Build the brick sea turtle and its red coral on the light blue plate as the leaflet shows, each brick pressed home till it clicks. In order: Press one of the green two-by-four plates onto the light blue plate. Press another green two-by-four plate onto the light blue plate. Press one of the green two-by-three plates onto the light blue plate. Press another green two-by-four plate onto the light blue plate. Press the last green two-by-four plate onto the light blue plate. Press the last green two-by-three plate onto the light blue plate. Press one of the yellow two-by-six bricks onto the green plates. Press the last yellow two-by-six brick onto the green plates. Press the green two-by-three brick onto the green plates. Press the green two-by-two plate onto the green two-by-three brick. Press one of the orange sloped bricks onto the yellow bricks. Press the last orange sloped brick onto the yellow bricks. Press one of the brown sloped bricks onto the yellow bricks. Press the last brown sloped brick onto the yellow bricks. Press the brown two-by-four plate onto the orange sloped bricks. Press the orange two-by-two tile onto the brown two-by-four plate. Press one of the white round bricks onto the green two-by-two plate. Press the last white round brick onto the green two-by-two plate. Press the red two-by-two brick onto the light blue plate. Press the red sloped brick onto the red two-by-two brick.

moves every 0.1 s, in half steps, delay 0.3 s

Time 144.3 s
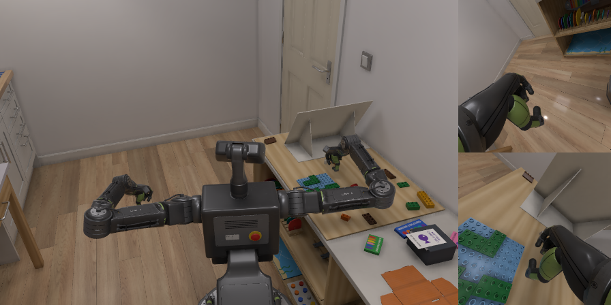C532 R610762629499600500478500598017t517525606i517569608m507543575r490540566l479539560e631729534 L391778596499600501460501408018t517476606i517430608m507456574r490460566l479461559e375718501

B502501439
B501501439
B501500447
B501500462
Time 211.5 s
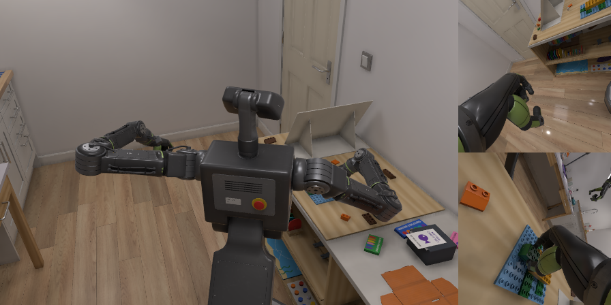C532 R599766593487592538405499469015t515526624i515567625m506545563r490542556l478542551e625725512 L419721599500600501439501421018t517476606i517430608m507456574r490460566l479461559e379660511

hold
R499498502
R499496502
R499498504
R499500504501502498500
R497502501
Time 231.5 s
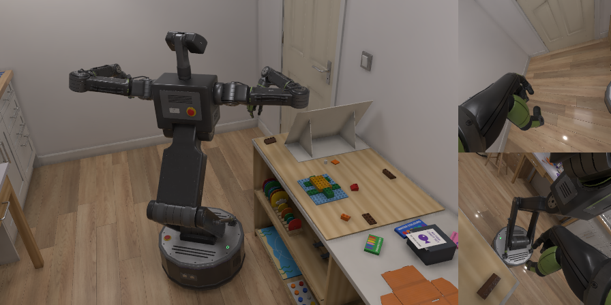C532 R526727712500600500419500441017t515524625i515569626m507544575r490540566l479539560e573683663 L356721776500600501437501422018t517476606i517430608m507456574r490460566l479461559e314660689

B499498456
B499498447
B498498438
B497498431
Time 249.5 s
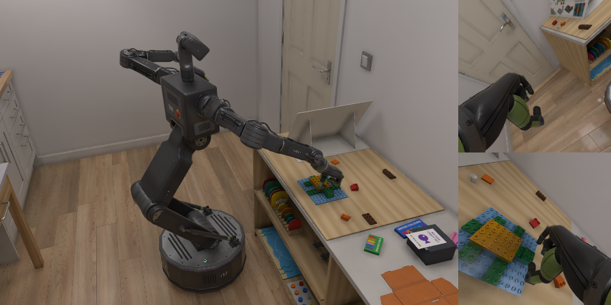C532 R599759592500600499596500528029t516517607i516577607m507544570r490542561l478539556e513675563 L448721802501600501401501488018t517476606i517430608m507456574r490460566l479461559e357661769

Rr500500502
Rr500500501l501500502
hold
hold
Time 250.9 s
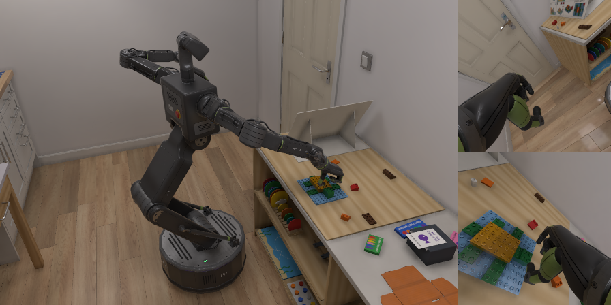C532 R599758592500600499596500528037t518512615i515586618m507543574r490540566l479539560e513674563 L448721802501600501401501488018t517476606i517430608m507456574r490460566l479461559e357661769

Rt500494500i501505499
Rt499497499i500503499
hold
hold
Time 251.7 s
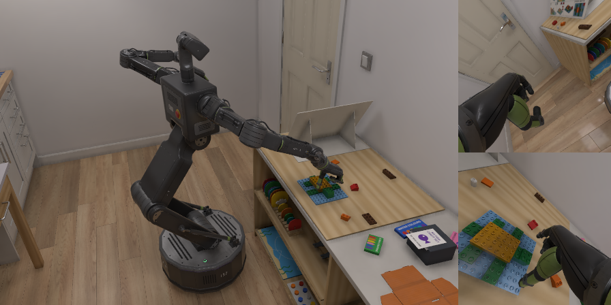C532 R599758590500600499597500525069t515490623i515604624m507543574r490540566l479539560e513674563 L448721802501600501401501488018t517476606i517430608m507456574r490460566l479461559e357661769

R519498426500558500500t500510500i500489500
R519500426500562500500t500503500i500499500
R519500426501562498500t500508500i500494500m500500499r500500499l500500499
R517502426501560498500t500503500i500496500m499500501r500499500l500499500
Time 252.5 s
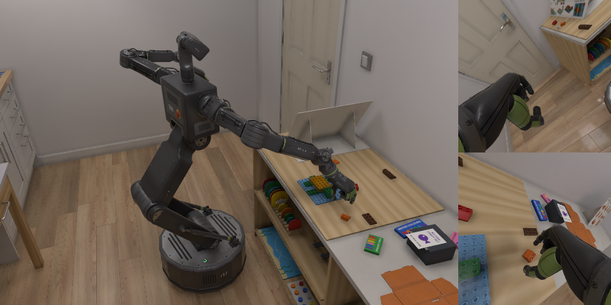C532 R606758559500600500586500448033t515513625i515579626m506543574r490540566l479539559e516677564 L448721802501600501401501488018t517476606i517430608m507456574r490460566l479461559e357661769

R501522498t500508499i500491499m500500499r500500498l500500499
Rt500500499i500499500m500501500r500500499
Rt500500499i500501500r500499500l501500500
Rt500497500r500500501
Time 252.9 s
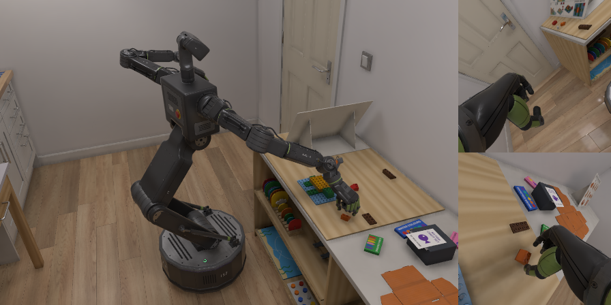C532 R607765554500600500577500436028t515517625i515575626m506543574r490540566l478539560e520682567 L448721802501600501401501488018t517476606i517430608m507456574r490460566l479461559e357661769

hold
Rm500499500
R501506504500502500500
R501518511500506500500
R502526513
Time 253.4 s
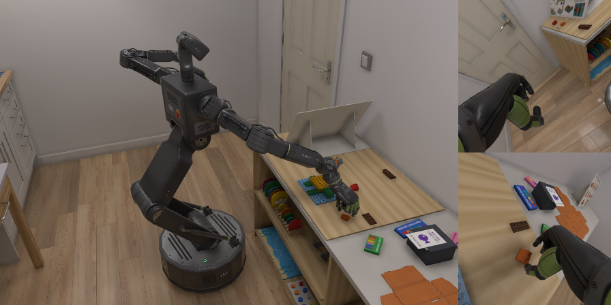C532 R607765554500600500577500436029t515516624i515576626m506544574r490540566l479539560e520682567 L448721802501600501401501488018t517476606i517430608m507456574r490460566l479461559e357661769

R501522509
R501514504
hold
hold
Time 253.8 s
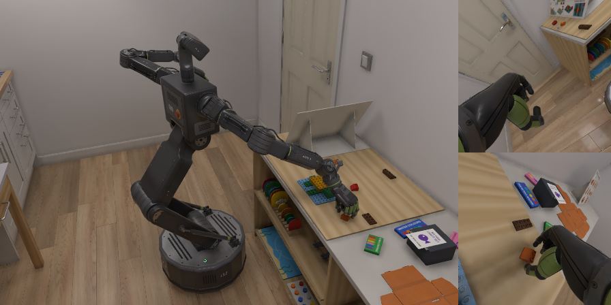C532 R607769556500600500575500434029t515516624i515576626m506543574r490540566l479539560e521685568 L448721802501600501401501488018t517476606i517430608m507456574r490460566l479461559e357661769

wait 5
Rt500505500i500495500
hold
Rt500505500i500495500
Rt500504500i500495500
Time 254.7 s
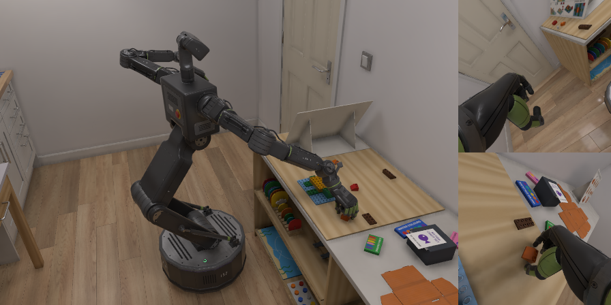C532 R607770556500600500575500434028t515516624i515576626m506543574r490540566l479539560e521685568 L448721802501600501401501488018t517476606i517430608m507456574r490460566l479461559e357661769

Rt500503500i500495500
Rt500503500i500495500
Rt500504500i500494500
Rt500501500i500498499
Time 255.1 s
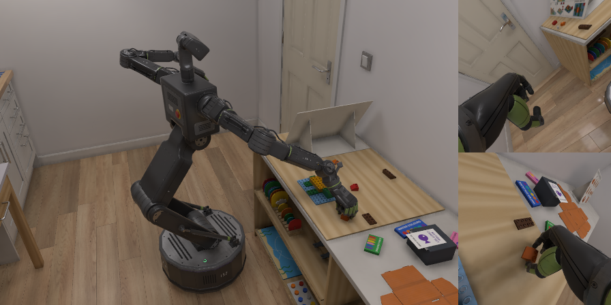C532 R607770556500600500575500434019t515522624i515570626m506543574r490540566l479539560e521685568 L448721802501600501401501488018t517476606i517430608m507456574r490460566l479461559e357661769

Rt501507499i501492498m500500499r500500499l500500499
Rt501514497i502486496m500500497r500500497l500500497
Rt501519495i502482494
Rm500500497r500500497
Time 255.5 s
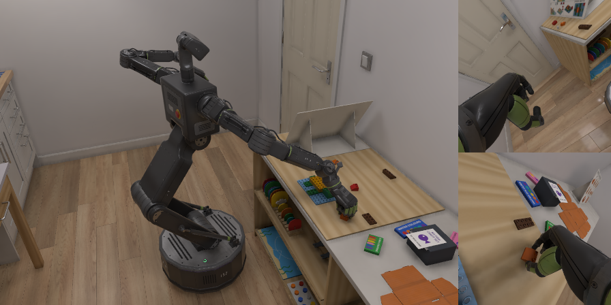C532 R607770556500600500575500434017t515523624i515566625m506543574r490540566l479539560e521685568 L448721802501600501401501488018t517476606i517430608m507456574r490460566l479461559e357661769

Rt502519495i503482494m500500497r500500497l501500497
Rm500500497r500500497
Rm500500497r500500497
Rm500500497r500500497l500500498
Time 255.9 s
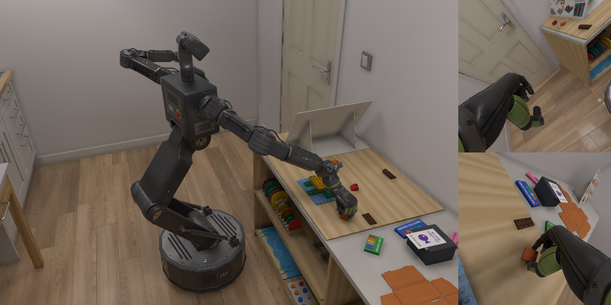C532 R607770556500600500575500434015t515524624i515565625m507543570r490540562l479539556e521685568 L448721802501600501401501488018t517476606i517430608m507456574r490460566l479461559e357661769

hold
R499478504m500500497r500501497l500501498
R500444506
R497424527500506500500
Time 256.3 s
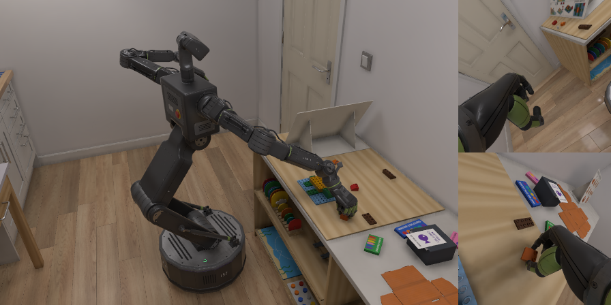C532 R607770556500600500575500434015t515524624i516565625m507543567r491540559l479539553e521685568 L448721802501600501401501488018t517476606i517430608m507456574r490460566l479461559e357661769

R488426559502516501500m500501498r499501499l500501499
R484444590502524501500
R482468606501532503500
R482490614501534503500m500501499r500502499l500501499
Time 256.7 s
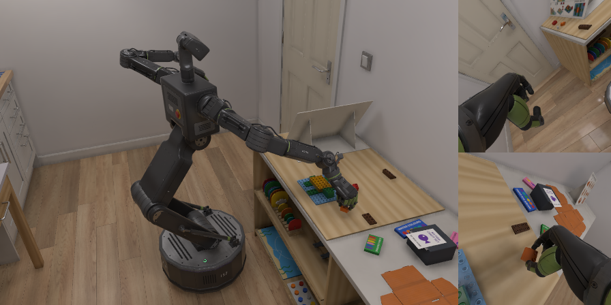C532 R606757562500600500572500430015t515524624i516565625m507544564r490541557l479540552e518680566 L448721802501600501401501488018t517476606i517430608m507456574r490460566l479461559e357661769

R481498616502536501500
R478502617502538501500
R478502619502536501500e553546548
R479506609502530501500
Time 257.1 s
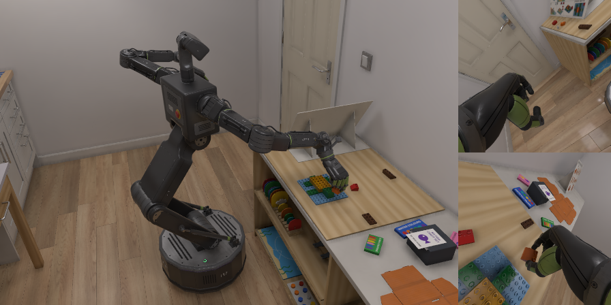C532 R602753585500600501553501415016t515524624i516565625m507545563r490543556l478542551e523685569 L448721802501600501401501488018t517476606i517430608m507456574r490460566l479461559e357661769

R482514595501526503500
R485524567501518503500
R494530536502510501500
R498524512
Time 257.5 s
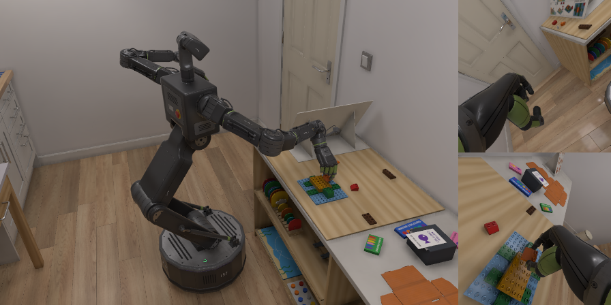C532 R597754607500600502532502405016t515524624i516565625m507545563r490543556l478542551e534695579 L448721802501600501401501488018t517476606i517430608m507456574r490460566l479461559e357661769

R499512502
hold
Rt503519495i501483495
hold
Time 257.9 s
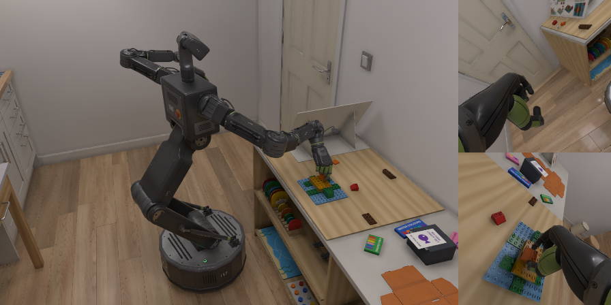C532 R597759612500600502527502404016t515524624i516565625m507545563r490543556l478542551e536698583 L448721802501600501401501488018t517476606i517430608m507456574r490460566l479461559e357661769

hold
hold
R501500498
hold
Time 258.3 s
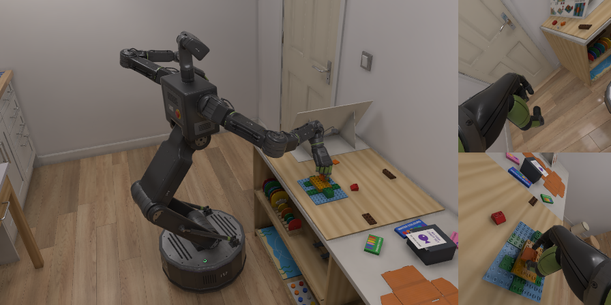C532 R597759612500600502527502404016t516525624i515566625m507545563r490543556l478542551e536698583 L448721802501600501401501488018t517476606i517430608m507456574r490460566l479461559e357661769

hold
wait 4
R498504499498496499500
R498508499496492499500
R498510499496492499500t500518495i503481494
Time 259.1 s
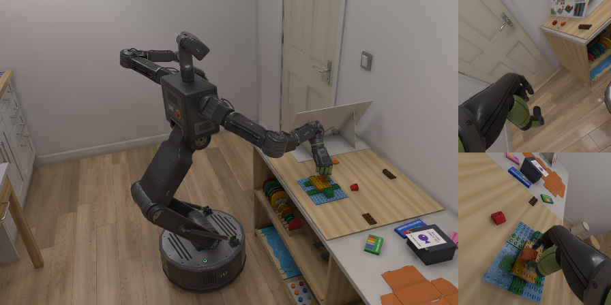C532 R597759612500600503527503404016t516525624i515566625m507545563r490543556l478542551e536698583 L448721802501600501401501488018t517476606i517430608m507456574r490460566l479461559e357661769

R500506500
hold
hold
hold
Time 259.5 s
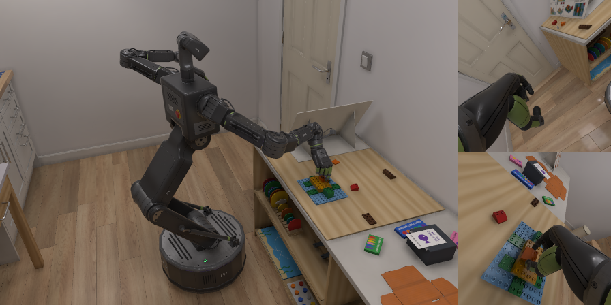C532 R596761612500600500532500405016t516525624i515566625m507545563r490543556l478542551e535698582 L448721802501600501401501488018t517476606i517430608m507456574r490460566l479461559e357661769

R500500500
hold
hold
R500500500500504500500
R500500500500506500500
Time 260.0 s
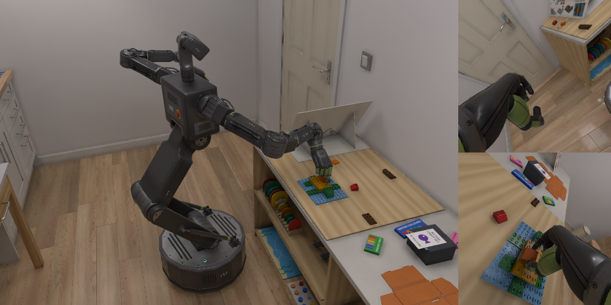C532 R596761612500600500532500405016t515525624i515566625m507545563r490543556l478542551e535698582 L448721802501600501401501488018t517476606i517430608m507456574r490460566l479461559e357661769

hold
hold
R500500500
hold
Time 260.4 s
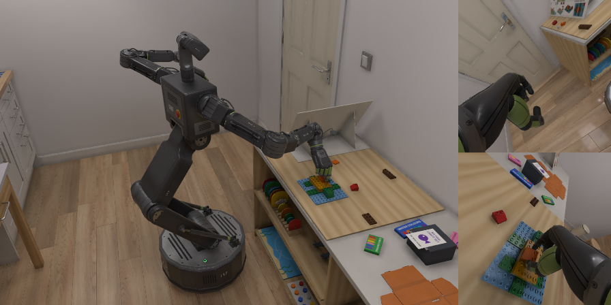C532 R596761612501600500529500404016t515525624i515566625m507545563r490543556l478542551e536699583 L448721802501600501401501488018t517476606i517430608m507456574r490460566l479461559e357661769

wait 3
R500504500t502528490i505472489m500500501l500500501
R500510500t503537485i507464483
R500512500t503537484i507463482
R500514500t503537484i506462481
R500518500m500500499l500500499
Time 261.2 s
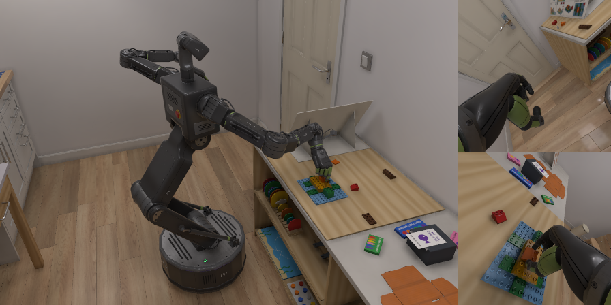C532 R596761612501600500529500404015t515526624i516566625m507545563r490543556l478542551e536699583 L448721802501600501401501488018t517476606i517430608m507456574r490460566l479461559e357661769

R500516500
R500516500499500502500
R501520498
hold
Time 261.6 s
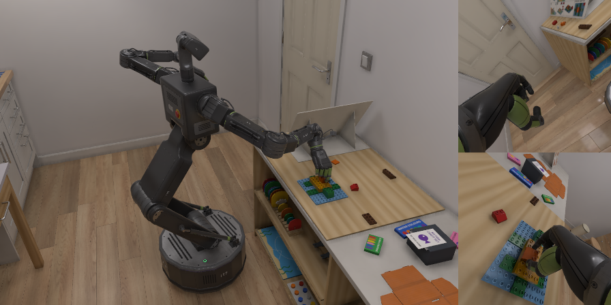C532 R596762612501600500529500404014t515526624i515566625m507545563r490543556l478542551e536699583 L448721802501600501401501488018t517476606i517430608m507456574r490460566l479461559e357661769

R500520500
R501522498
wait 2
R500510500t502520494i503480493
R500498500t500501500i500500501
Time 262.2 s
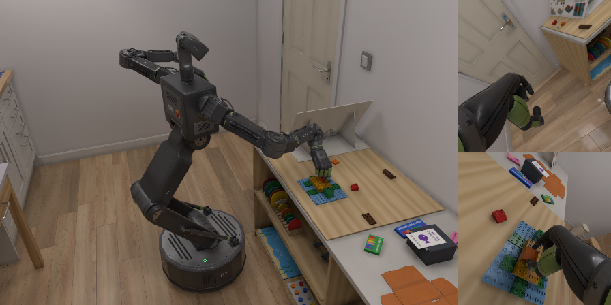C532 R596762612501600500529500404015t515526624i515565625m507545562r490543556l478542551e536700583 L447721802501600501401501488018t517476606i517430608m507456574r490460566l479461559e357660769

R500498500t500498500i500502500
R500490500t500496500i500504500
R498452499t500494499i500507499m500499503r500499502l500499501
R496408499500496500500t500494500i500507500m500499506r500497503l501497503
R492384493500470500500t500497501i500504500m500500507r500499505l501499504
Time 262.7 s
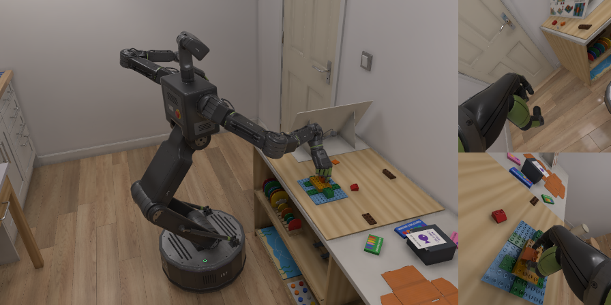C532 R597762612500600500529500404018t515523624i515568626m507545562r490543556l478542551e536699583 L448721802501600501401501489018t517476606i517430608m507456574r490460566l479461559e357661769

R482384485500442500500t500500501m500500506r500499504l501499506
R461412465500428500500m500500505
R442448453500426500500m500499504r500500502l501499504
R440486454499438502500r500500502
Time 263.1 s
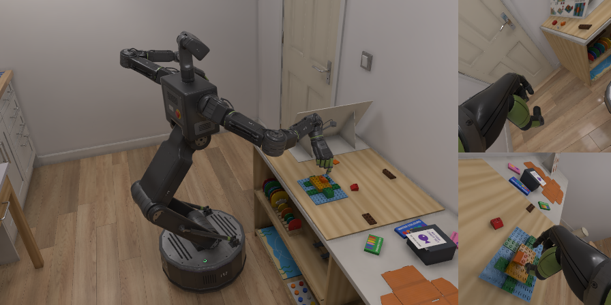C532 R595743611500600500543500410027t515518624i515574625m507544569r490541560l478540554e530690575 L448721802501600501401501488018t517476606i517430608m507456574r490460566l479461559e357661769

R450512466501456503500r500500502l500500502
R474516483502476501500m500500501r500500502l500500501
Rr500500502
Rr500500502
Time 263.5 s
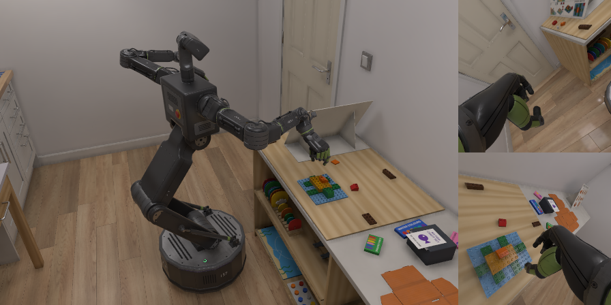C532 R584735602500600500580500440025t515519624i515574625m507543573r490541563l479539558e510672562 L448721802501600501401501488018t517476606i517430608m507456574r490460566l479461559e357661769

hold
hold
hold
B501503500
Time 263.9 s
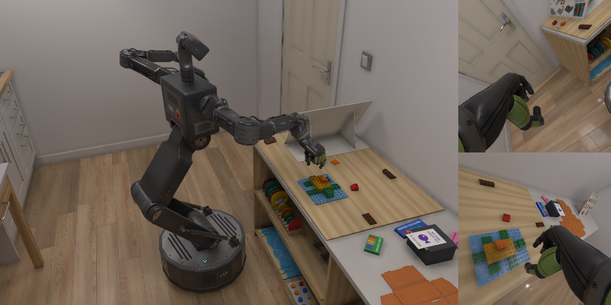C532 R582736600500600501584500446025t515519624i515574625m507543574r490541565l479539559e507670561 L448721802501600501401501488018t517476606i517430608m507456574r490460566l479461559e357661769

B503513500
B507526500
B511539500
R497492514 B513549500
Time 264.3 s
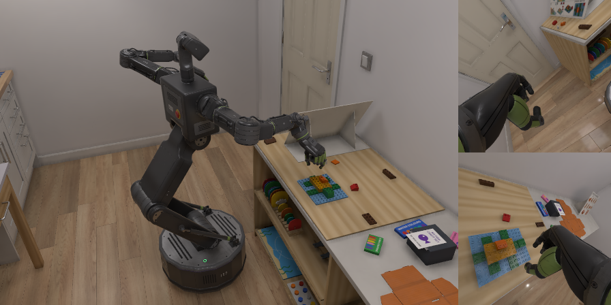C532 R582737601500600501584501445025t515519624i515574625m507543574r490541566l479539559e507670563 L448720803501600502401501488018t517476606i517430608m507456574r490460566l479461559e356661771

B515555500
B516558500
B515555500
B513550500
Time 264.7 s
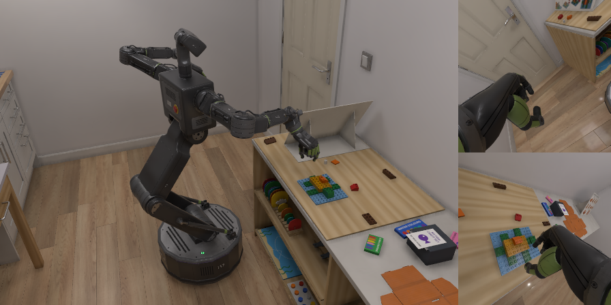C532 R576736622500600501584500445025t515519624i515574625m507543574r490541566l479539559e502670583 L442721824501600501401501488018t517476606i517430608m507456574r490460566l479461559e351661791

B511541500
B509531500
B505517499
hold
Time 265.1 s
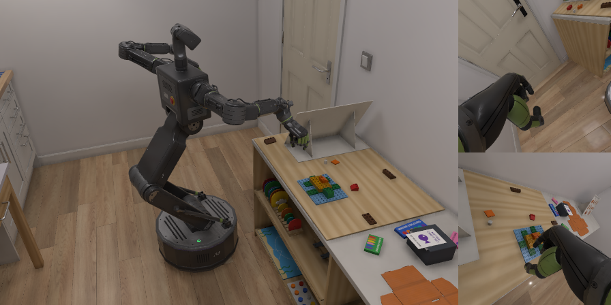C532 R570736644500600500584500445025t515519624i515574625m507543574r490541566l479539559e496670604 L436721846501600501401501488018t517476606i517430608m507456574r490460566l479461559e345661812

hold
hold
hold
hold
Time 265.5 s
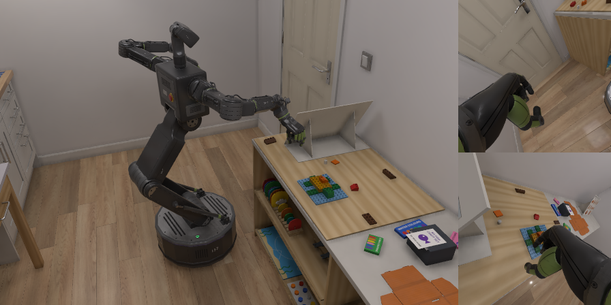C532 R569736648500600501584500445025t515519624i515574625m507543574r490541566l479539559e494670609 L435721850501600501401501489018t517476606i517430608m507456574r490460566l479461559e344660817

hold
hold
hold
hold
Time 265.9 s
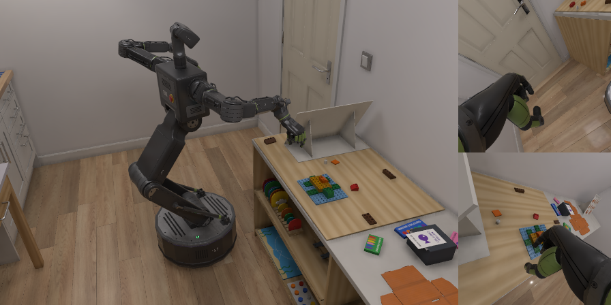C532 R569736647500600501584500445025t515519624i515574625m507543574r490541566l479539559e494670608 L435721849501600501401501489018t517476606i517430608m507456574r490460566l479461559e344661816

R484492528499490502500t500498500i500503500
R465484560497478501500
R446486583495464502500i500502500
R432496593493454502500
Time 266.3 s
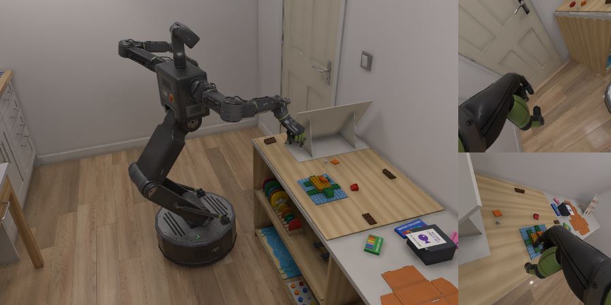C532 R567736649500600500585501447025t515519624i515575625m507543574r490541566l479539559e494670609 L435721849501600501401501489018t517476606i517430608m507456574r490460566l479461559e344661817

R429500600493446502500
R437500603492442504500
R462500610490438503500
R492502616491436501500
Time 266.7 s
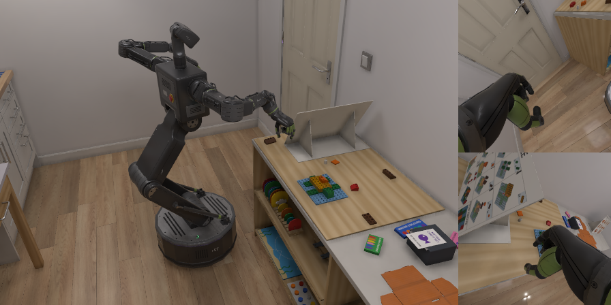C532 R554734668500600495597499477028t515517624i515577625m507543574r490541566l479539559e496671609 L435721850501600501401501489018t517476606i517430608m507456574r490460566l479461559e344661817

R526504615492440499500
R549506610494448498500
R564510603494456498500
R573516595494460498500e566558573
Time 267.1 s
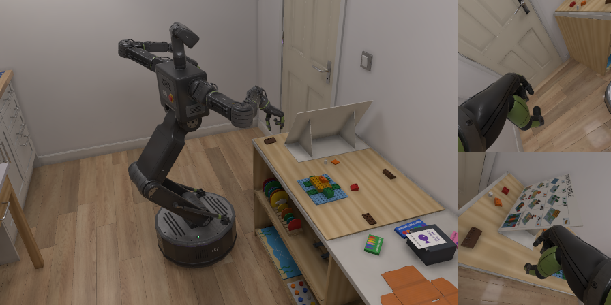C532 R551734692503599488597500522028t515517624i515577625m507543574r490541566l479539559e510683616 L435721850501600501401501489018t517476606i517430608m507456574r490460566l479461559e344661817

R579524589497464497500e555544572
R581528583497466497500
R583538577497468497500
R583546571498470495500
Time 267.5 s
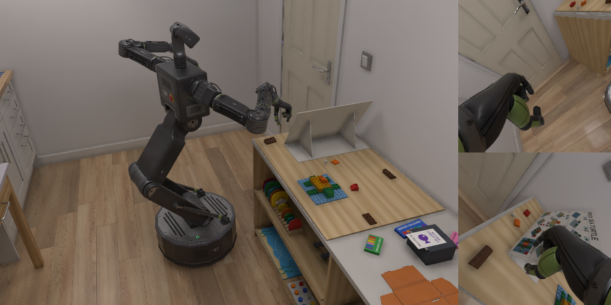C532 R566738712507599486586501551028t515517624i515577625m507543574r490541566l479539559e525697632 L435721850501600501401501489018t517476606i517430608m507456574r490460566l479461559e344660817

R582558564498472495500
R576566556498476495500
R562574541499480496500
R544574526499486496500
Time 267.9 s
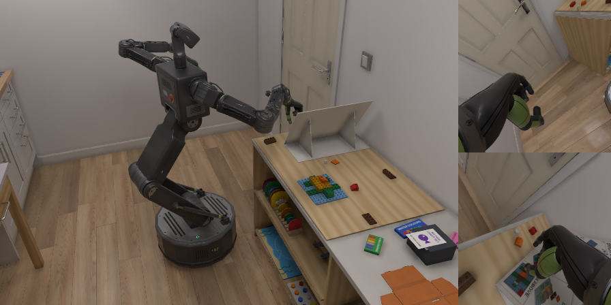C532 R583747729512598486572501569028t515517624i515577625m507543574r490541566l479539559e532705648 L435721850501600501401501489018t517476606i517430608m507456574r490460566l479461559e344661817

R524562510501492498500
R508544501501498498500
R502524494
hold
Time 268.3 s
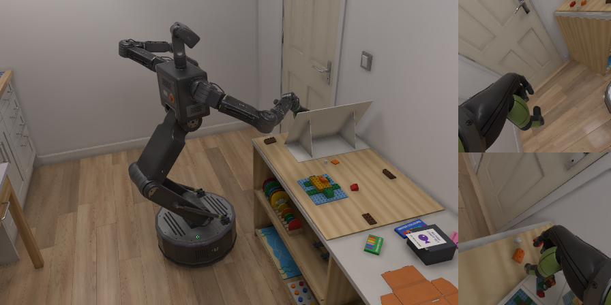C532 R593762736515598486563501577028t515517624i515577625m507543574r490541566l479539559e534711658 L436721850501600501401501489018t517476606i517430608m507456574r490460566l479461559e344661817

hold
hold
hold
hold
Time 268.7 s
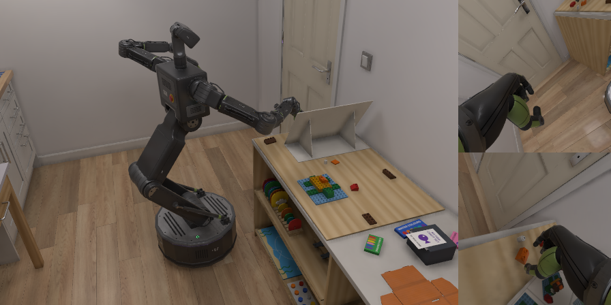C532 R594765736516598487564500577028t515517624i515577625m507543574r490541566l479539559e533713658 L435721850501600501401501489018t517476606i517430608m507456574r490460566l479461559e344661817

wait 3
R492510499500498500500
R485522499
R487526500500498500500
R494520498
R498510499
hold
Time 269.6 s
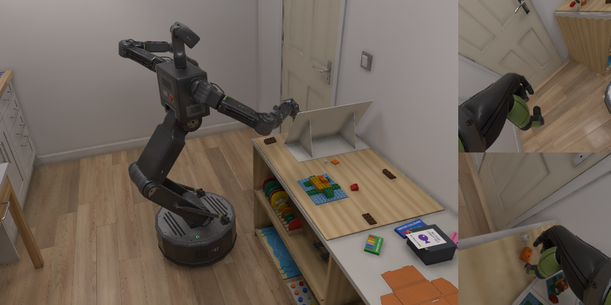C532 R592769736516598487563500578028t515517624i515577625m507543574r490541566l479539559e533714657 L435721850501600501401501489018t517476606i517430608m507456574r490460566l479461559e344661817

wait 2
Rt500506500i500495500
hold
Ri500495500
Rt500504500i500495500
